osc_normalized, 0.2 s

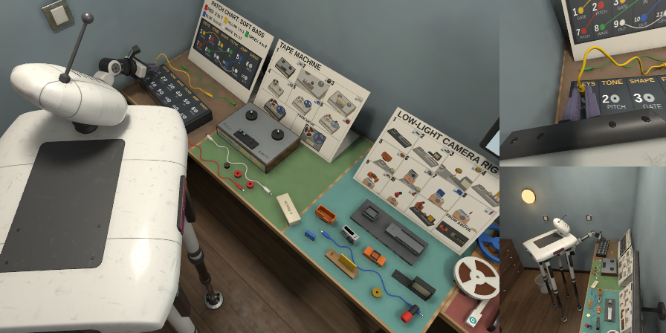R 885 16 95, 61 -59 -52, -70 -72 0, 10. Base. Camera -401 -349 1129, 58 -2 -82, -5 -100 -1

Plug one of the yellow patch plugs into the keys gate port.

[0.001, 0.000, -0.037, 0.000, 0.000, 0.000, 1.00, 0.000, 0.000, 0.000]
